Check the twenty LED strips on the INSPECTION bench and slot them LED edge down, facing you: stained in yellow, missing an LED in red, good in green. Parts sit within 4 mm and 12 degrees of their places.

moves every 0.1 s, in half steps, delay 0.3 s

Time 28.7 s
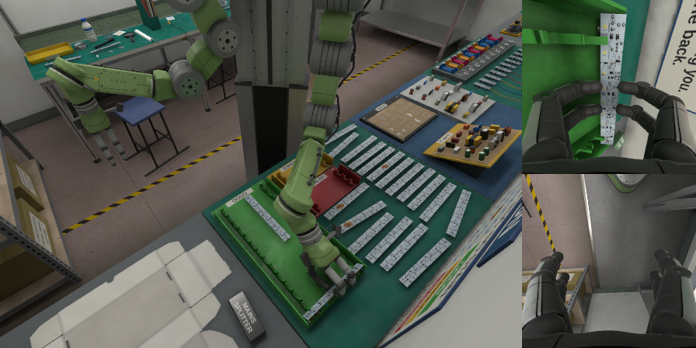C548 R371650416500600500560500420126t518426647i518574647m482574647r482426647e438609446 L542681309544571445546430445019t518518630i518484630m482483630r482518630e540629416

L485452518504504500500t500502500i500497500m500497500
L480436521513512494500r500502500
L465446526529530489500i500498501m500498501
L449468531546548486500
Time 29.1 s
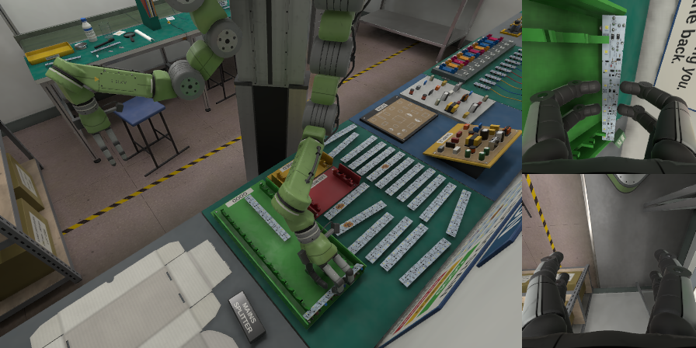C548 R371650416500600500560500420126t518426647i518574647m482574647r482426647e438609446 L540679311544571445546430445025t518521630i518481630m482481630r482520631e540629417

L440484532554560485500
L437490531554564485500e483492473
L438494533552568489500e483494473
L438494533550570493500
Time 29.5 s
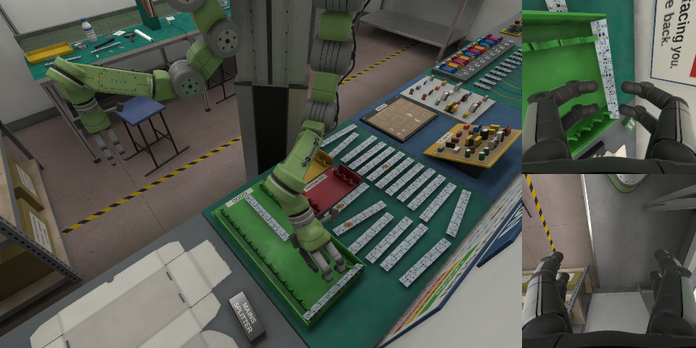C548 R371650416500600500560500420126t518426647i518574647m482574647r482426647e438609446 L534670316540576449533436430028t518522630i518479630m482479630r482522631e539627418

L438496533546572498500
L438498536542572500500
L434500538540574504500
L428500539536574506500
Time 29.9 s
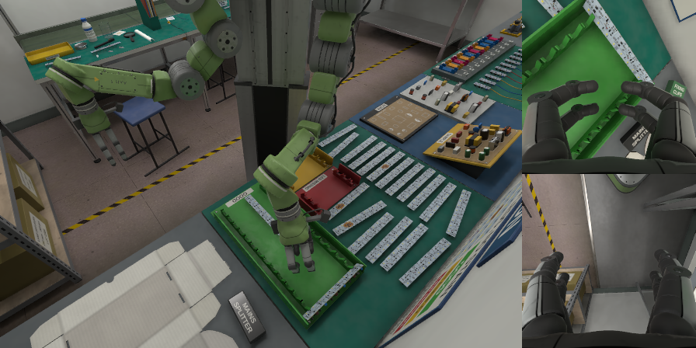C548 R371650416500600500560500420126t518426647i518574647m482574647r482426647e438609446 L521668323528589465489466406028t518522630i518478631m482478631r482522631e536626413

L420502542534572510500
L418506546528566511500
L419510545521554511500
L424510544515540509500
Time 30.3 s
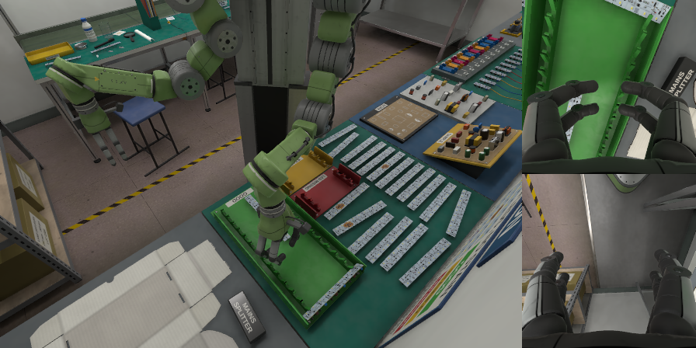C548 R371650416500600500560500420126t518426647i518574647m482574647r482426647e438609446 L507668330514597482442493419028t518522630i518478631m482478631r482522631e533623409

L431510540510526508500
L439512538506516506500
L453510526
L468508520
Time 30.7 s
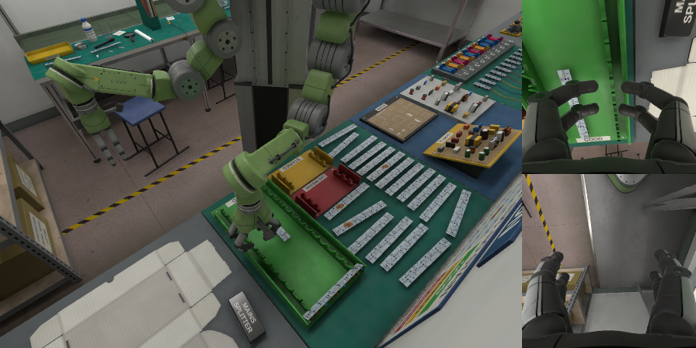C548 R371650416500600500560500420126t518426647i518574647m482574647r482426647e438609446 L490670340503600496413501450028t518522630i518478631m482478631r482522631e529621406

L486504511501500502500
L496498505
hold
hold
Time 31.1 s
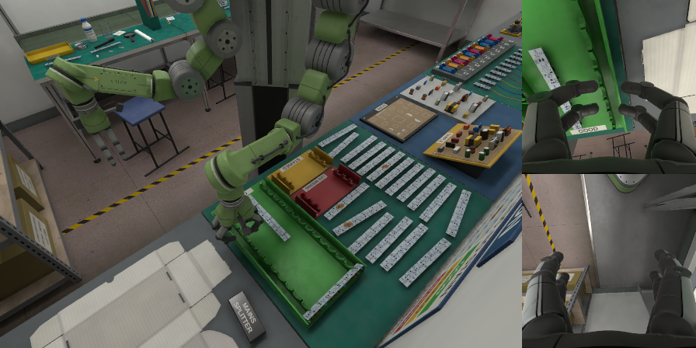C548 R371650416500600500560500420126t518426647i518574647m482574647r482426647e438609446 L477673347500600500409500459028t518522630i518478631m482478631r482522631e525621407

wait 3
L503500501
hold
hold
L503498501
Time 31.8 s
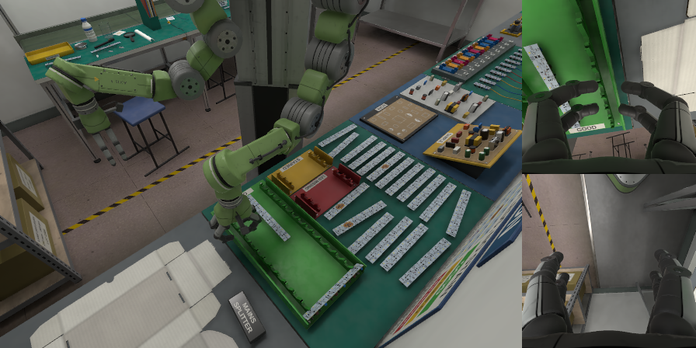C548 R371650416500600500560500420126t518426647i518574647m482574647r482426647e438609446 L476673348500600500409500459028t518522630i518478631m482478631r482522631e525621407

hold
B499500501
B495498511
B488495528
B480491546
B475488558
B472487563
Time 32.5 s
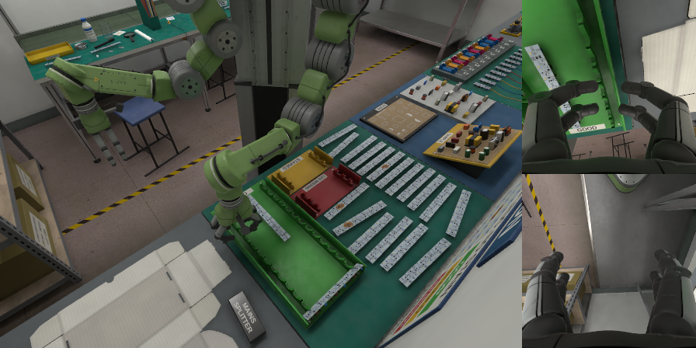C548 R371650415500600500560500420126t518426647i518574647m482574647r482426647e438609446 L477673347500600500409500459028t518522630i518478631m482478631r482522631e526621408

B474488559
B479491548
B488494530
hold
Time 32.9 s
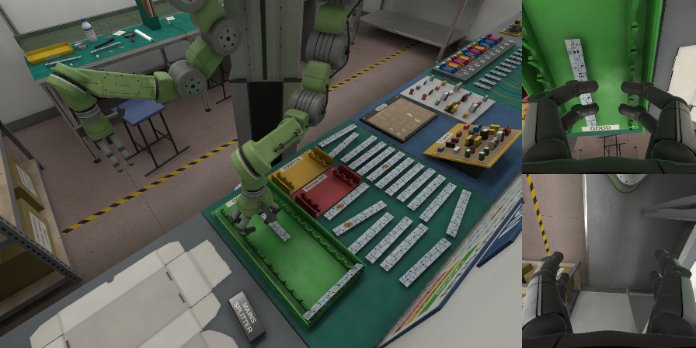C548 R377650406500600500572500430126t518426647i518574647m482574647r482426647e439609447 L492673356500600500416500445028t518522630i518478631m482478631r482522631e531621422

hold
hold
hold
hold
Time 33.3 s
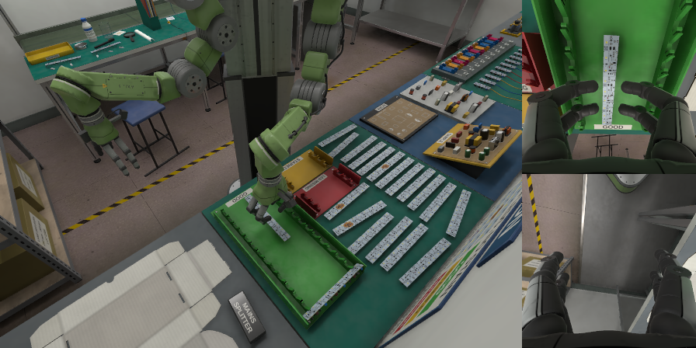C548 R381650401500600500578500438126t518426647i518574647m482574647r482426647e438610447 L501672362500600500422500437028t518522630i518478631m482478631r482522631e533621431

hold
hold
hold
hold
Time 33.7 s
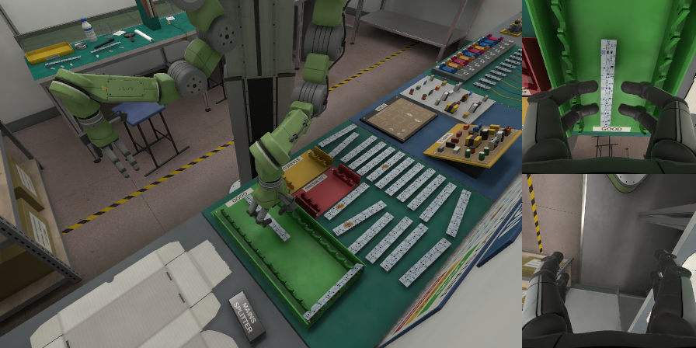C548 R381650400500600500578500438126t518426647i518574647m482574647r482426647e439609447 L501673361500600500422500438028t518522630i518478631m482478631r482522631e533621431

hold
L499508505
L497518511500502500500
L494532518
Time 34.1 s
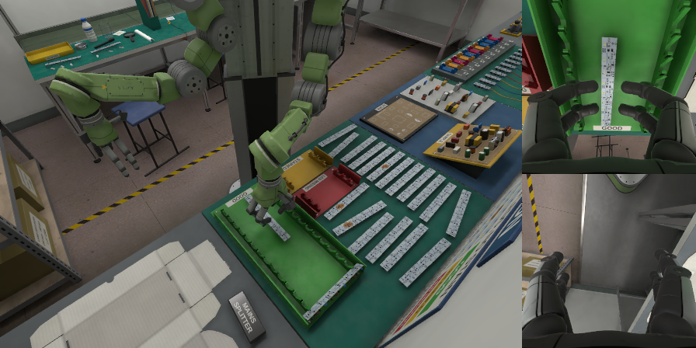C548 R381650401500600500578500438126t518426647i518574647m482574647r482426647e438610447 L501673361500600500422500438028t518522630i518478631m482478631r482522631e532621431

L493542519500504500500
L493544516
L497540511498502501500
L499532505
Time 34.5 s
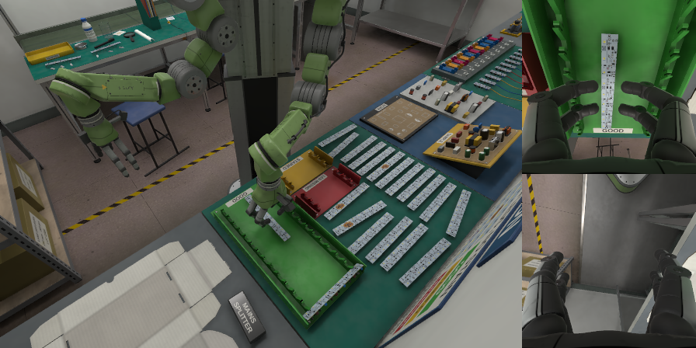C548 R381650401500600500578500438126t518426647i518574647m482574647r482426647e438609447 L500676362500600500421500438028t518522630i518478631m482478631r482522631e533622432

L500524504
L501512502
L501504502
hold
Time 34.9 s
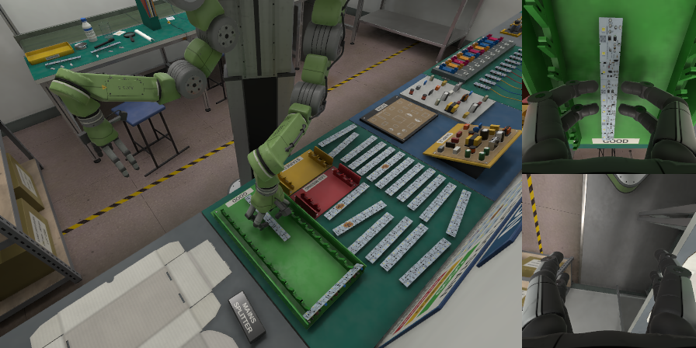C548 R381650401500600500578500438126t518426647i518574647m482574647r482426647e438609447 L499684365500600500420500440028t518522630i518478631m482478631r482522631e533623434

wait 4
L502498503t500494500i500505500m500505500r500495500
hold
L502498503i500505500m500505500r500495500
Lt500502500i500501500m500501500r500499500
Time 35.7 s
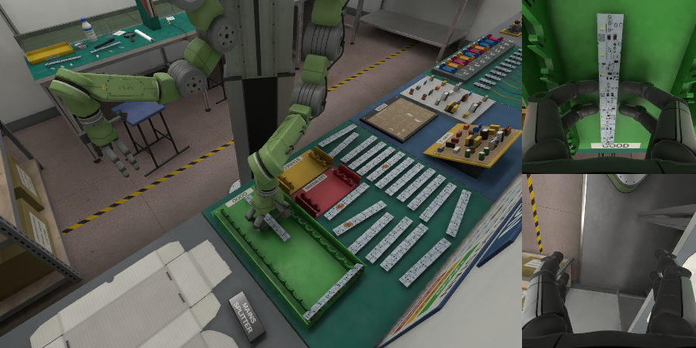C548 R381650401500600500578500438126t518426647i518574647m482574647r482426647e438609447 L498687365500600500420500440028t518522630i518478631m482478631r482522631e533624434

Lt500500499i500504498m500504498r500497498
Lt500497498i500507496m500507496r500494497
Lt500495497i500509495m500509495r500491495
L503496501i500507497
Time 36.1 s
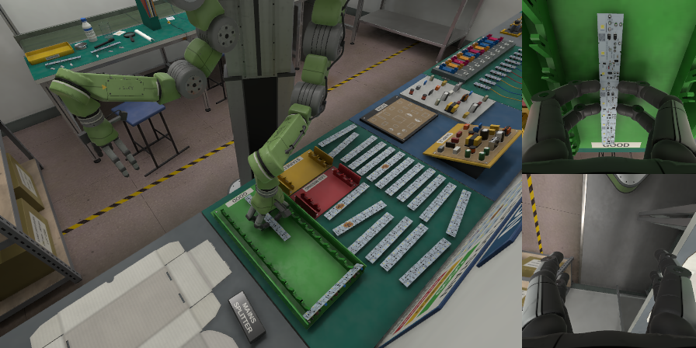C548 R381650401500600500578500438126t518426647i518574647m482574647r482426647e438609447 L499687365500600500420500440022t518518631i518481631m482481631r482519631e533624435

L503486501t500498499i500503499m500503499r500496498
L501472502
L501444502r500497499
L504422500499496498500
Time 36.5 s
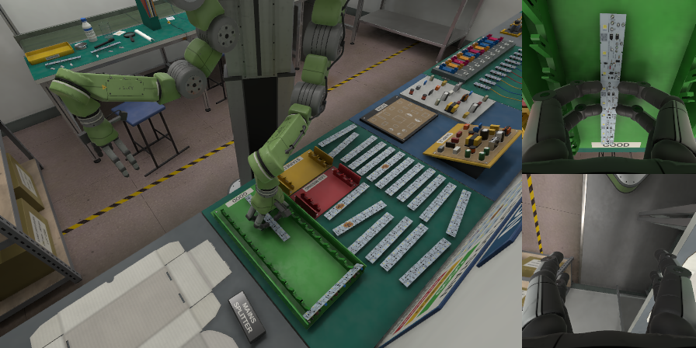C548 R381650401500600500578500438126t518426647i518574647m482574647r482426647e438609447 L499686365500600500420499440018t518518629i518484629m482484629r482517629e533624435

L520416479491478494500
L537426454481458488500
L554452434472440484500
L562474425467432485500
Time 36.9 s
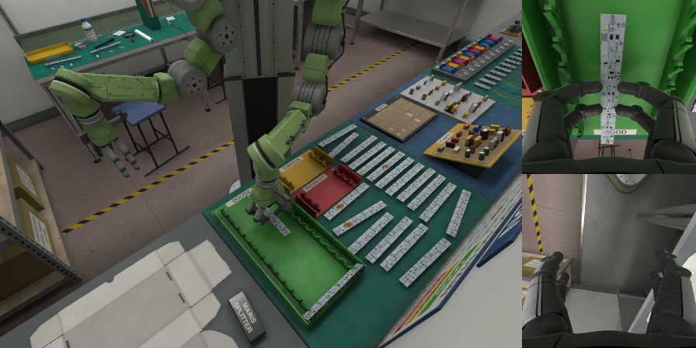C548 R381650401500600500578500438126t518426647i518574647m482574647r482426647e438609447 L499677365500600499421499439018t518518629i518484630m482484630r482517629e533622435

L564490421462430488500
L566498420457430491500
L567500422452430494500
L567500422450432498500
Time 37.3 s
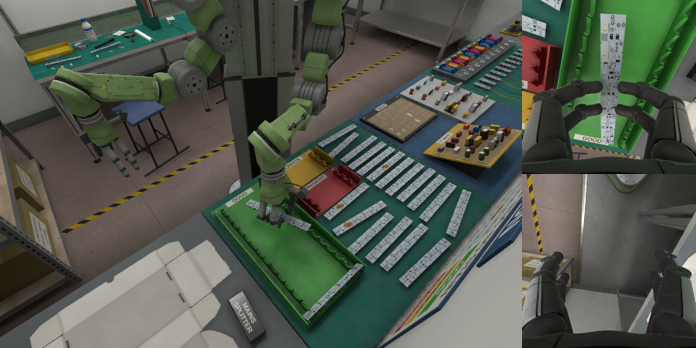C548 R381650401500600500578500438126t518426647i518574647m482574647r482426647e438609447 L509666352512598484449492414018t518518629i518484630m482484630r482517629e532621431

L564502421445436503500
L566504420443438507500
L566508420440442509500
L563514424441446510500
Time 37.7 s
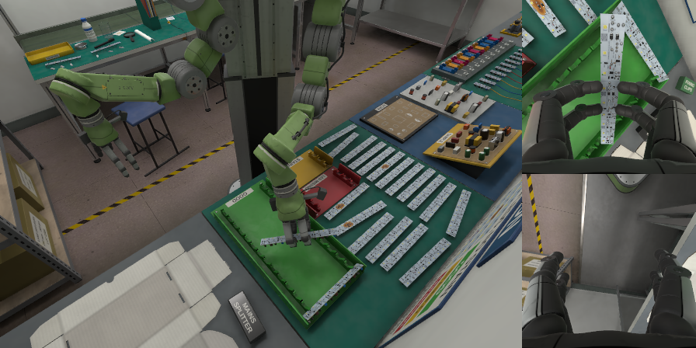C548 R381650401500600500578500438126t518426647i518574647m482574647r482426647e438609447 L522665335529589465494465407018t518518629i518484630m482484630r482517629e533621428

L547534443452460510500
L530550465467476508500
L515550486
L505538497494498501500
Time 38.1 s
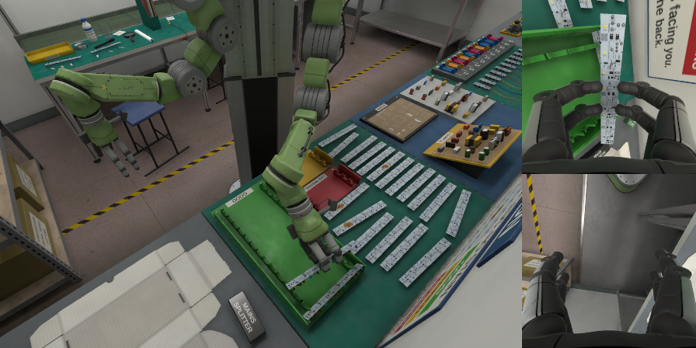C548 R381650401500600500578500438126t518426647i518574647m482574647r482426647e438610447 L534666320541575449528436429018t518518629i518484630m482484630r482517629e534621424

L501520502
L500510504
hold
hold
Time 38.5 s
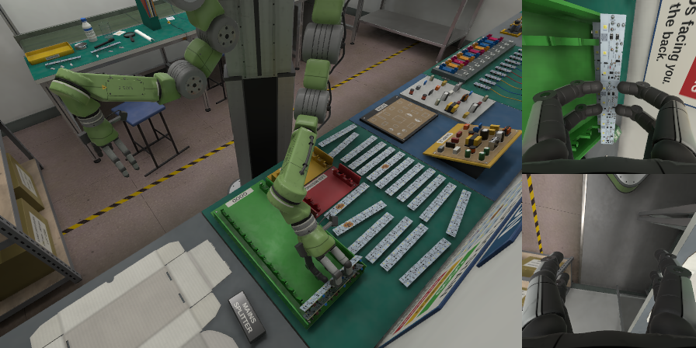C548 R381650401500600500578500438126t518426647i518574647m482574647r482426647e438609447 L540675312547567442542426448018t518518629i518484630m482484630r482517629e534621421

hold
L498502504499500503500
L494506506500498504500
L492510510
L493510511501500502500
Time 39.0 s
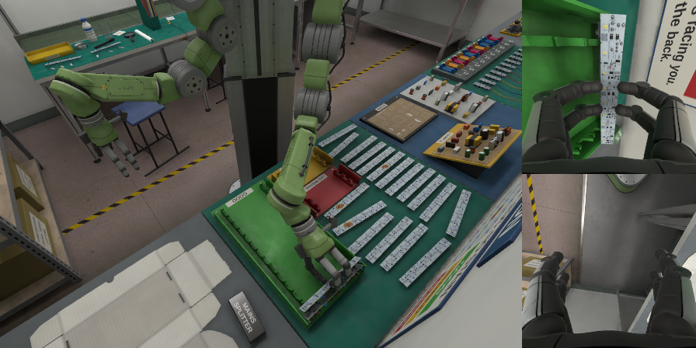C548 R381650401500600500578500438126t518426647i518574647m482574647r482426647e438609447 L540677312547567442542426448018t518518629i518484630m482484630r482517629e533621422

L495512510501500502500
L495510510
L495510510
L496510509
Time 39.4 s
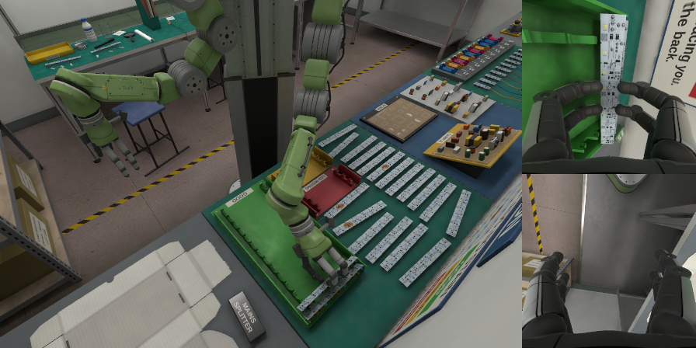C548 R381650401500600500578500438126t518426647i518574647m482574647r482426647e438609447 L538679314546568443543427448018t518518629i518484630m482484630r482517629e533621422

hold
L499502505
hold
hold
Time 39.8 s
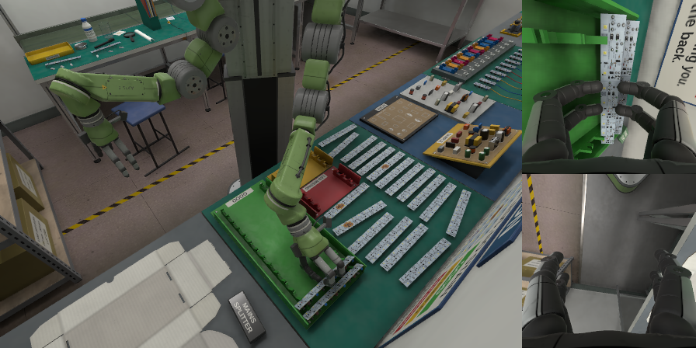C548 R381650401500600500578500438126t518426647i518574647m482574647r482426647e438609447 L537681315545568443544427448018t518518630i518484630m482484630r482517630e533621423

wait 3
L499500503t500499500i500501500m500501500r500498500
Lt500499500i500499500m500499500r500499500
Lt500501500r500501500
Lt500502500i500498500m500498500r500502500
L496492509t500503500i500497500m500497500r500503500
L492476514t500503500i500497500m500497500r500503500
L493452519501500502500r500503500
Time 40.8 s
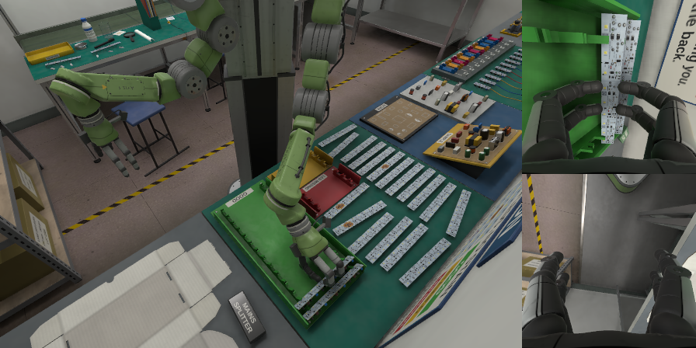C548 R381650401500600500578500438126t518426647i518574647m482574647r482426647e438609447 L537681315545568443544427448019t518519630i518484630m482483630r482518630e533621423

L501436521505500504500i500497500m500497500r500501500
L522446529513500511500r500501500
L542466535523500519500
L553482538531500523500
